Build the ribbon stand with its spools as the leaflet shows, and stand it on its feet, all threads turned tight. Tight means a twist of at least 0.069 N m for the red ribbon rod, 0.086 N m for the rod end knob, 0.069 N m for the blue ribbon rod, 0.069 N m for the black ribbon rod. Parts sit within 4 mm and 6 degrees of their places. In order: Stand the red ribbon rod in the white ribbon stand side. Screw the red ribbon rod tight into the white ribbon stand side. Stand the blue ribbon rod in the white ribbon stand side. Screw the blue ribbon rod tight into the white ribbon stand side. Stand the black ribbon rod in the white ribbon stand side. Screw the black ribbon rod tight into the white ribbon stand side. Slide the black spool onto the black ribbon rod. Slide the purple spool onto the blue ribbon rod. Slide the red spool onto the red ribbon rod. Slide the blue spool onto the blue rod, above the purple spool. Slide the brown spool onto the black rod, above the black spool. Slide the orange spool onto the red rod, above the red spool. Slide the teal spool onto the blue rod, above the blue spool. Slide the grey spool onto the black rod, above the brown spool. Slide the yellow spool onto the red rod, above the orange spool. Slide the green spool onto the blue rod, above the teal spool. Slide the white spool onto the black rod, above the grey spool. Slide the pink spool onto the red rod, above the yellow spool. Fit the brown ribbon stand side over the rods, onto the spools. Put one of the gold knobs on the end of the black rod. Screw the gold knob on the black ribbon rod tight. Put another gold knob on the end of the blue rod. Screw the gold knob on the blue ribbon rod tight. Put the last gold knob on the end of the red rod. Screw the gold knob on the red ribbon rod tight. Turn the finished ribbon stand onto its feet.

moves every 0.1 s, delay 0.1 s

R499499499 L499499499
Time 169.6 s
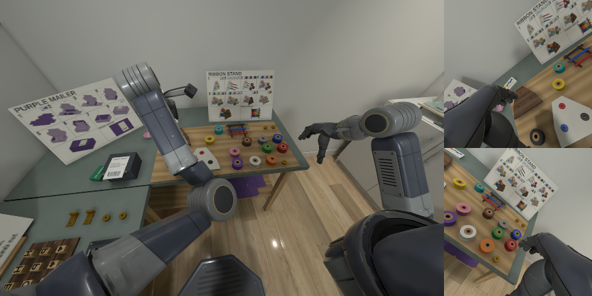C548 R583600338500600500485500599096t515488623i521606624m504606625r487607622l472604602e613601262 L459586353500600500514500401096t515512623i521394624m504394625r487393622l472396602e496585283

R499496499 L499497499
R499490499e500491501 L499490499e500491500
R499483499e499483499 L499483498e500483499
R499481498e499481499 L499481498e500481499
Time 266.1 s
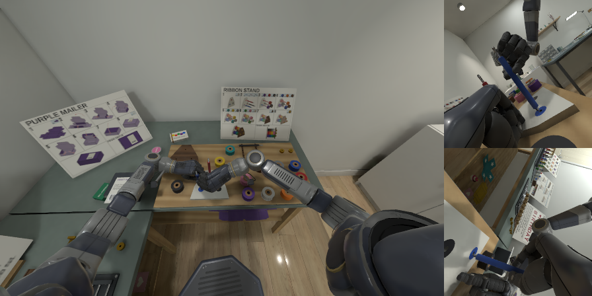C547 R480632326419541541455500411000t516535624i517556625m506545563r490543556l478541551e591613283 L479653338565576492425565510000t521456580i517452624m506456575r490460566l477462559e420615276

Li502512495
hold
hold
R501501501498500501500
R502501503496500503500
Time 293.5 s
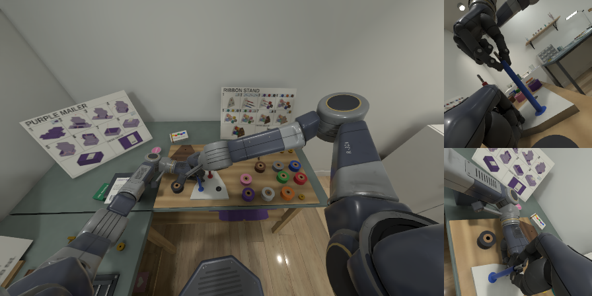C548 R479627327501600499435501576000t513536623i516557625m507545563r490542556l478542551e569553319 L479654338565576493425565510000t521456580i517452624m506456575r490460566l477462559e420615275

R498500499501554500500
R498500499501555500500t506515495e446516500
R498500499500555499500e449508496
R498500500500554499500e451490492
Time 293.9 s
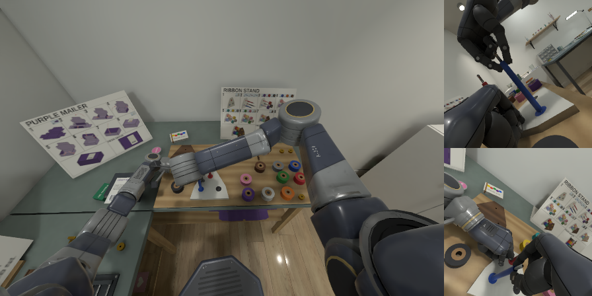C547 R479627327499600500520500598000t513536624i516557625m507545563r490543556l478542551e547559322 L479654338565576493425565510000t521456580i517453624m506456575r490460566l477462559e420615276

R498500500500548499500e458481490
R498499500501528499500
Li502510496
R500500501500501500500
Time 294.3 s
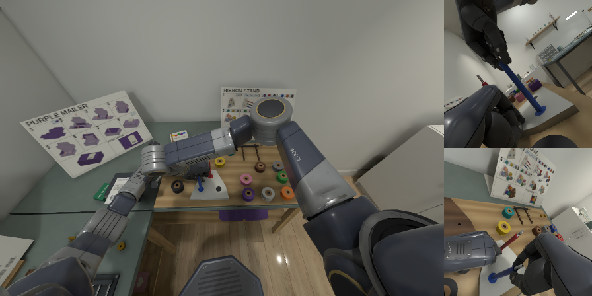C547 R479627327500600500573500568000t514536624i516557625m507545563r490543556l478542551e531555319 L480654338565576493425565510000t521456580i517452624m506456575r490460566l477462559e420615276

hold
R500500500
Li501509496
hold
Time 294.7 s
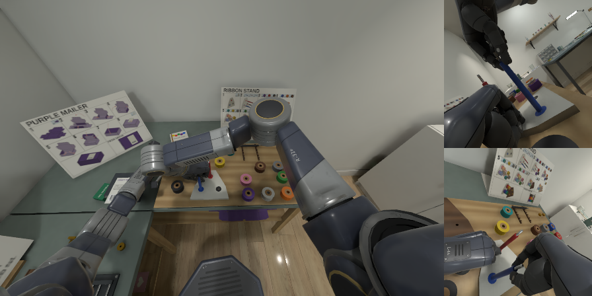C547 R479627327501600500575499566000t514536624i516557625m507545563r490543556l478542551e531555319 L479654338565576493425565510000t521456580i518452624m506456575r490460566l477462559e420615276

Li501510496
Rt505512496i502489496 Li502512495
R499500501t502504499i501496499
R498500501500496501500t500499500i500501500e500490499 Li502512495
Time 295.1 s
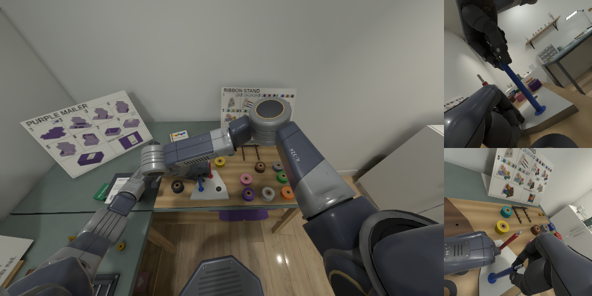C547 R479627327501600500575499566000t514536624i516557625m507545563r490543556l478542551e531555319 L479654338565576493425565510000t521456580i517451625m506456575r490460566l477462559e420615276

R498500501500477501500t500498500i500502500e508479500
R499500502500457500500t500497500i499503500
R501500500500447499500t500497500
R502500499500446500500
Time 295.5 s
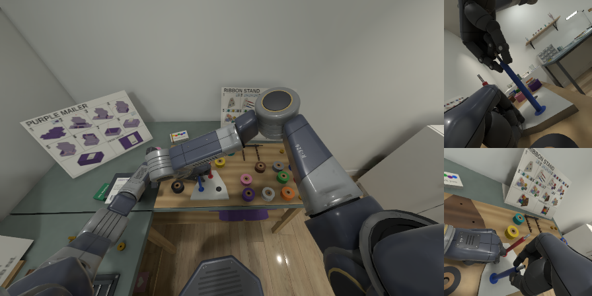C547 R478627328500600500549500587004t514534624i516560626m507545563r490543556l478542551e536549319 L480654338565576493425565510000t521456580i517451625m506456575r490460566l477462559e421615276

R501499500500446500500t501499500i500502499m500499503r500498502l500499501e550486502 Li502513495
R501499500499445500500t501499500m500500504r500498506l501498505e551486497
R501500500499445500500i500502500m500497506r500500505l500499503e552488494
R501500500500448501500m499499506r500499503l501499505e543487491
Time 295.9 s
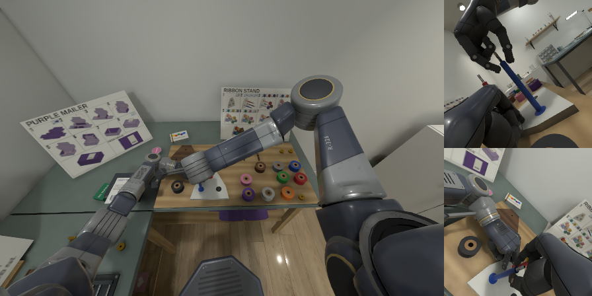C547 R478627327501600500469500595006t514532624i516562625m507544566r490541558l478541553e556543320 L480654338565576493425565510000t521456580i517452625m506456575r490460566l477462559e420615276

R501500500500459501500m499500505r500500502l501499504
R500499501500471501500m500501504
R500499501499476501500r500500502l500499502
R500500501499477500500m500500502r500500502
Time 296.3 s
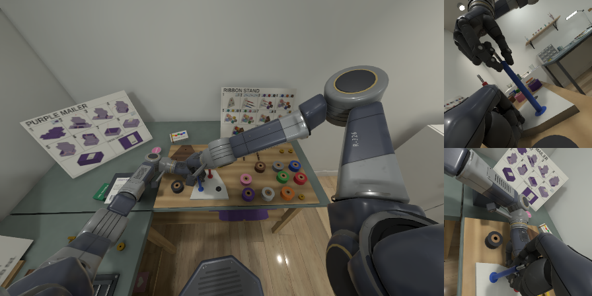C547 R478627327501600500419500558007t515531624i515564626m506543572r490541562l479539558e569538316 L479654338565576493425565510000t521456580i517453624m506456575r490460566l477462559e420615276

R500500502500477500500r500500502l500500501
R500500501501478500500r500500502e516523503
R500500500500478500500e523542505
R501500500500477500500r500500501e520551504
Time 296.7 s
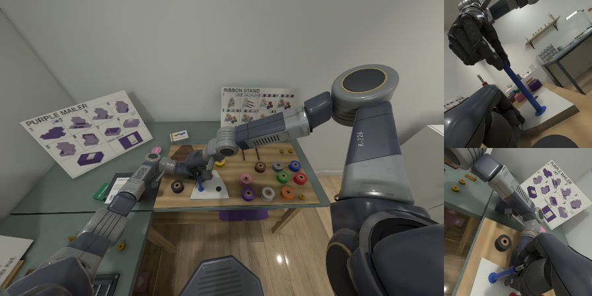C547 R478627327501600501404501527007t515531624i516563626m506543574r490541565l479539559e573540316 L480654338565576493425565510000t521456580i517452624m506456575r490460566l477462559e420615276

R500500500500476500500e514552502
R500500500500471500500e503555501
R500501500500463500500e491554501
R500501500500456500500 Li502510496
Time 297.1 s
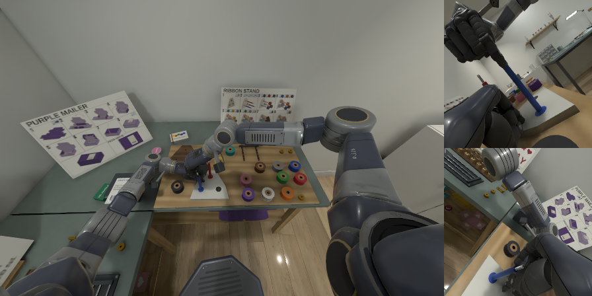C547 R478627327500600500401500490007t515531624i516563626m506543574r490541566l479539560e578563317 L479654338565576493425565510000t521456580i517453624m506456575r490460566l477462559e420615276

R500501500500450499500
R500500500500446499500e450502510
R499500500500445500500
R499500500500451500500e446488505
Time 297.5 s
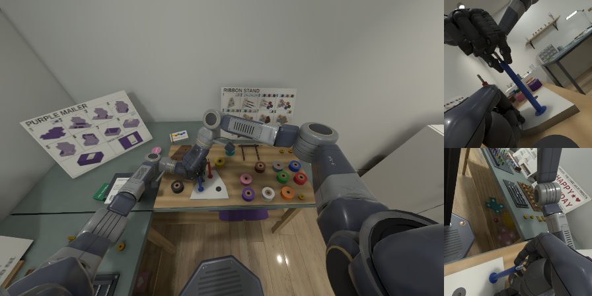C548 R479627327500600500426500433007t515531624i516563626m506543574r490541566l479539560e563573320 L479654338565576493425565510000t521456580i518452624m506456575r490460566l477462559e420615275

R500500499500471499500
R500499500501490499500 Li501510496
R501500501
hold
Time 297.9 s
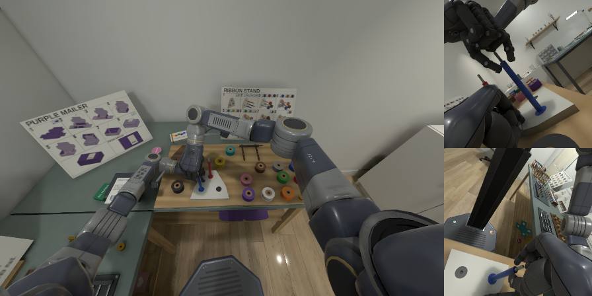C548 R479627327500600499474499403007t515531624i516563626m506543574r490541566l479539560e550570321 L480654338565576493425565510000t521456580i517452625m506456575r490460566l477462559e421615275

Rt500503501i500495500
hold
R501500500501501500500t500504500i500494500
R501500500t501505500i501494500
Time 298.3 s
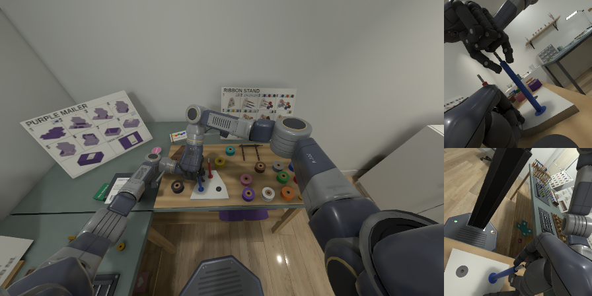C548 R478627327500600500474500403004t515533625i516560626m506543574r490541566l479539560e549570321 L480654338565576493425565510000t521456580i517452625m506456575r490460566l477462559e420615275

R501500500500501500500t500502500i500499500
Rt501507498i501493497l500500499
R501501501500501500500t501514495i502487494m500500497r500500497l500500497
Rt502518493i503482493l501500497
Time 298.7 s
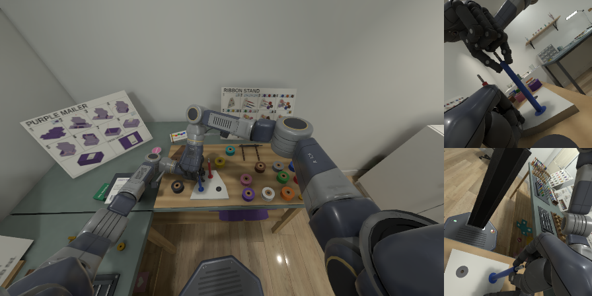C548 R479627327500600501473501404001t515534625i516558626m506543574r490541566l479539559e550570321 L480654338565576493425565510000t521456580i517452625m506456575r490460566l477462559e420615275

R501500500500506500500m500500497
R501500500500524500500m500500497r500500497l501501498e527502499
R501500500500542500500m500500497l501500498 Li502510496
R501500500500552501500m500500497r500500497l500500498e552500494
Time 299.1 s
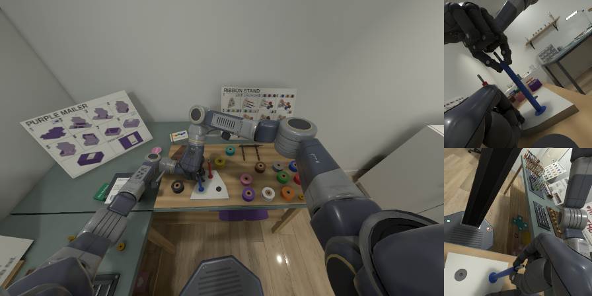C548 R479627327501600501457501410000t514536624i516557625m506543570r491540562l479539556e555571321 L480654338565576493425565510000t521456580i517452625m506456575r490460566l477462559e421615275

R501500500500553501500t503516494m500500497r499500497l500500498 Li501509496
R501499500500549501500e541487491 Li501509496
R500499500500545501500t504516494m500500497r500501497l500501498e527473494
R500500500501540500500 Li501508496
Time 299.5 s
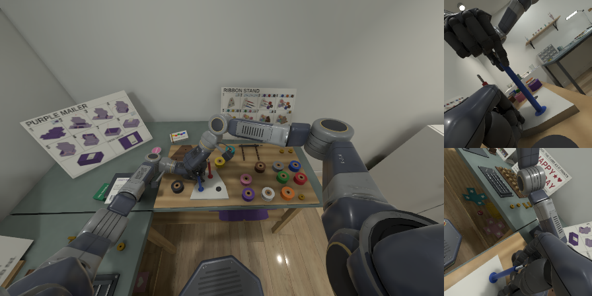C548 R478627327501600500407501464000t513536624i516557625m506544567r490540559l479540554e575568318 L479654338565576493425565510000t521456580i517453624m506456575r490460566l477462559e420615275

R501500500501533500500m500500497r500501498l500501498
R501500500500529501500e499463498 Li501506497
R501500500500528501500e493467499 Li500506497
R501500499500528500500m500501499r500502499l500501499e493490501 Li501510496
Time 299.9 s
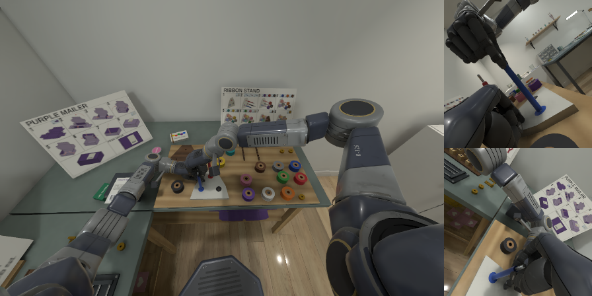C548 R479627327501600500401500517000t514536624i516557625m506544564r490541557l478541551e578553316 L479654338565576493425565510000t521456580i517450625m506456575r490460566l477462559e420615276

R500500499500530500500e498515503 L502510498
R500500499500532500500
R501500499500534500500 Li502512496
R500500500500541500500 L502511498
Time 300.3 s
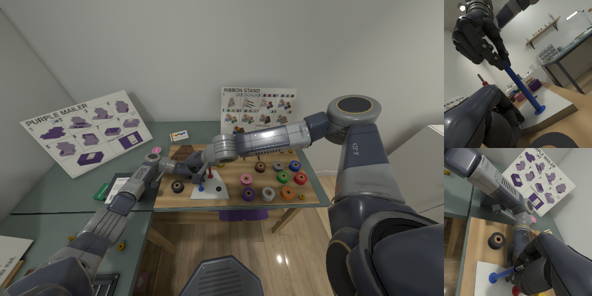C548 R479627327501600500418500558000t514536624i516557625m506545563r490543556l478542551e576554317 L479654338565576492425565510000t521456580i517450625m506456575r490460566l477462559e420615275

R500500500500549500500e460514510
R500499500500553500500 Li502512495
R500499500501554500500e444512505
R500500499500555499500t505517494
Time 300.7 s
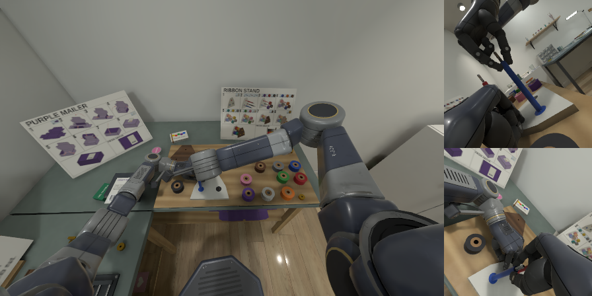C548 R479627327500600500465500594000t514536624i516557625m506545563r490543556l478542550e561560321 L479654338565576493425565510000t521456580i517451625m506456575r490460566l477462559e420615276

R500500499500555499500e447507497 Li502512495
R501500499499555499500e448488494
R500500499499551499500e455477491 Li502513495
R500499499500532499500e472484493
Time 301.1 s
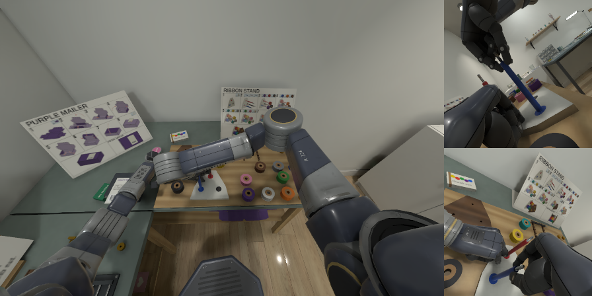C547 R479627327499600501554500584000t514535624i516556625m506545563r490543556l478542550e539561321 L479654338565576493425565510000t521456580i517450625m506456575r490460566l477462559e421615276

R500499499500512499500
Li503513494
hold
Rt504513496i502488495 Li502513494
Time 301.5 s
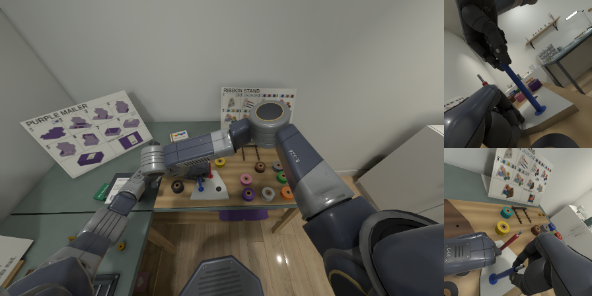C547 R479627327500600502576499565000t514535624i516557625m506545563r490543556l478542550e531557319 L480654338565576493425565510000t521456580i517451625m506456575r490460566l477462559e421615276

Rt502504499i501496499e500496500
R500499500499496500500t500499500i500501500e500488499 L500512494i494514494e502502498
R500500500500477500500t500498500i500502500e510480501
R500500500500457500500t500497500i499503500 L501511496
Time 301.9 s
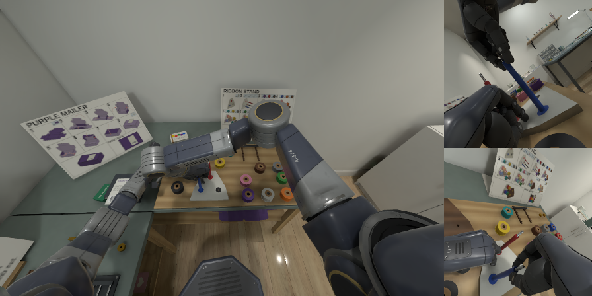C548 R479628327500600500574499567002t514534624i516558626m506545563r490543556l478542550e531556318 L479655338565576492425565509000t521456580i524451625m506456575r490460566l477462559e421614276

R501500500499448500500t500497500i499503500 Li502515494
R502500500499446500500t500498500
R501500500500446500500i500502500m500500502r500499501l500499501e548486501 Li503514494
R500500500500446500500t501500500r500499502l501497503 L500511499
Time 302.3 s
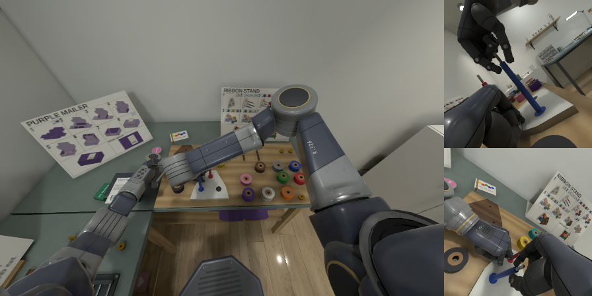C547 R478627327500600500510500599007t514531624i515561626m506545563r490543556l478542550e546549321 L480654338565576492425565510000t521456580i517452624m506456575r490460566l477462559e421615276

R500500500499445500500m500499507r500498506l500499504e552489494 Li503512495
R501500500499447500500i500501500m500499504r500499504l500499503e545486491 Li503513494
R501500500499459501500m500499507r500497504l500499506
R500500501499471501500t501499500m500500505r500498503l501499504e516488493
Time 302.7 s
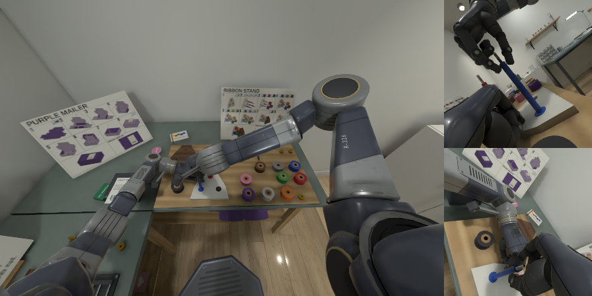C547 R479627327502600500434501575007t514531624i516563626m507544568r490541560l478540554e566542318 L480654338565576492425565510000t521456580i517453624m506456575r490460566l477462559e420615276

R499500502500475501500m500500505r500499503l501500504 Li503513494
R499500501500476501500r500500502
R500500502500477500500r500500502 L499511499i503512494
R500500502500477500500r500500502e516526503 Li502512495
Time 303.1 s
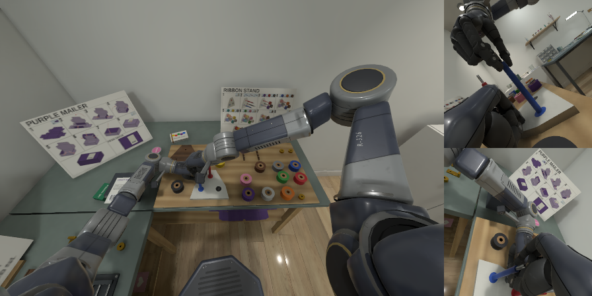C547 R478627327501600501411500546008t515530624i516563626m507543573r491539564l479539559e571538316 L480654338565576492425565510000t521456580i517453624m506456575r490460566l477462559e420615276

R500500500500477500500e521548505 Li503513494
R501501500500476500500r500501501e517552503
R500500500500475500500e509550502 L501510498
R499499499500469500500e500557500 Li503514494
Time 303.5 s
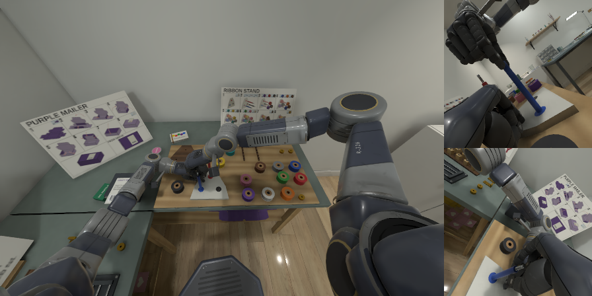C548 R478627327500600501400500508008t515530624i516563626m507543574r491539566l479539559e578554317 L479654338565576492425565510000t521456580i517452625m506456575r490460566l477462559e420615275

R500500500500460500500e485550502 Li503513495
R501502500500454499500
R500501500500449499500 Li503514494
R499500500500446500500e448500510
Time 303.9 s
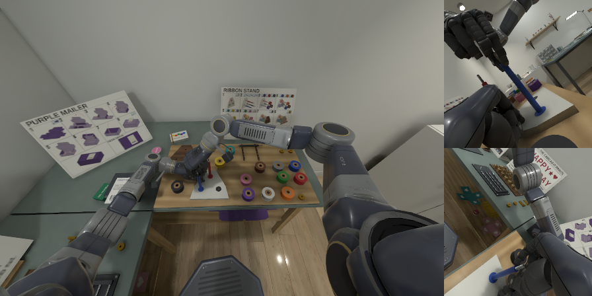C548 R479627327500600500412500453008t515530624i516563626m507543574r491540566l479539559e572573318 L479654338565576492425565510000t521456580i517452624m506456575r490460566l477462559e420615275

R499500500500445500500e443489508
R499500500501456499500
R499500500501477499500 Li503513494
R501500501
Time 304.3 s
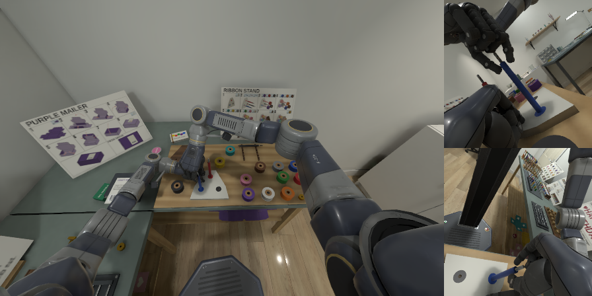C548 R478627327499600500468500405008t515530624i516563626m507543574r491540566l479539559e551572321 L480654338565576492425565510000t521456580i517452625m506456575r490460566l477462559e421615275

hold
hold
hold
Rt500503500i500496500
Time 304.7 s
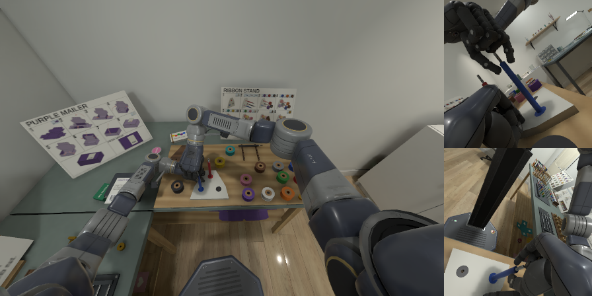C547 R479627327500600500474500403008t515530624i516563626m507543574r491540566l479539559e549571321 L479654338565576492425565510000t521456580i517452625m506456575r490460566l477462559e420615275

R500500500500501500500t500504500i501494500 Li503514494
Rt500504500i501494500e499497501
R500500500500501500500t500504500i501494500
R500500501500501500500t500504500i500498499
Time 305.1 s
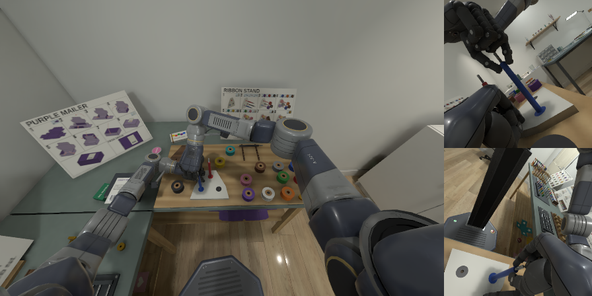C547 R479627327500600500473500404003t515533624i516559626m507543574r491540566l479539559e550571321 L480654338565576492425565510000t521456580i517452625m506456575r490460566l477462559e421615275

R500500501500501500500t500505498i500493497 Li503515494
R500500500500501500500t501511496i502487495m500500497r499500497l500500498
R500500500500505500500t501515494i503481493
R501500500500522500500m500500497r500500497l501500497 Li503513495
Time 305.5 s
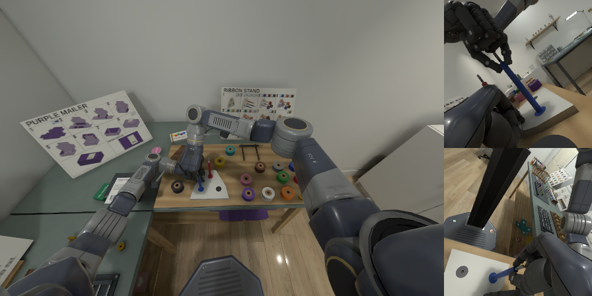C547 R478627327500600500472500404001t515535624i516558626m507543574r491540566l479539559e550570321 L480654338565576492425565510000t521456580i517452624m506456575r490460566l477462559e420615276

R501500501500541500500t501515495m500500497r500500497e544505497 Li503514494
R501500501500551500500m500500497l501501498e552500494 Li503513495
R501500501500553501500t502515495m500500497r500500497l500500498
R501500501501549501500e542489491
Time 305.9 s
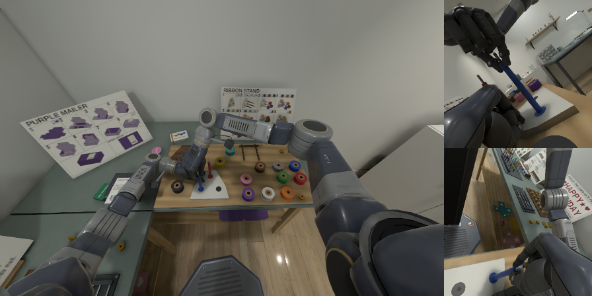C547 R478627327501600500427501431000t515535624i516557626m507544569r490540562l479540556e565572320 L480654338565576492425565510000t521456580i517453624m506456575r490460566l477462559e420615276

R500500500501545501500m500500497r500501497l500500498e529473494 Li503513494
R500500500500540500500
R501500500500533500500e507465498 Li502512495
R501500501500528501500m500500497r500501498l500501498
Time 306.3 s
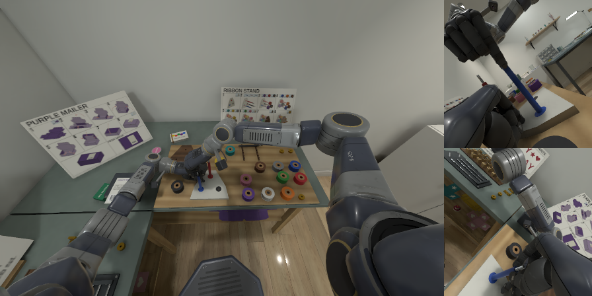C547 R478627327501600500400501493000t515535624i516556626m507544566r490540559l479540554e578562317 L480654338565576492425565510000t521456580i517453624m506456575r490460566l477462559e420615276

R501500500500527500500e494464499
R501500500500527500500e487461499
R501500499500527500500m500501499r499501499l500501499
R500500499500527500500
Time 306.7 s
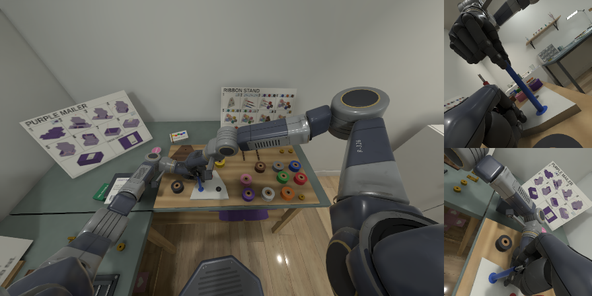C548 R478627327500600500406500534000t515535624i516556626m507544564r490541557l478541552e576546316 L480654338565576493425565509000t521456580i522452625m506456575r490460566l477462559e420615275

R500500500500527500500 Li498512494
R501500500500531499500
R500500499501541499500e471511509 Li499511495
R500500500501550500500e457509509 Li502511495
